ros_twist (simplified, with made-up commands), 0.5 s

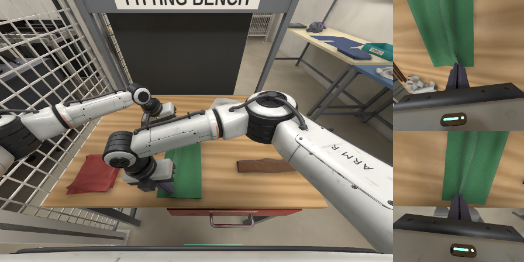R 300 96 890, 0 -22 -97, 1 -97 22, 2. L 576 97 889, 18 -37 -91, 0 93 -37, 2. Base. Head 0 49. Camera 148 0 1373, 66 0 -75, 0 -100 0

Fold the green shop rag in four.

right_twist: {linear: {x: 0.000, y: 0.012, z: 0.006}, angular: {x: 0.04, y: 0.00, z: 0.00}}
right_gripper: {position: 0.017}
left_twist: {linear: {x: 0.000, y: 0.014, z: 0.006}, angular: {x: 0.02, y: 0.00, z: 0.00}}
left_gripper: {position: 0.016}
cmd_vel: {linear: {x: 0.000, y: 0.000}, angular: {z: 0.000}}
head: {pan: 0.00, tilt: 0.00}
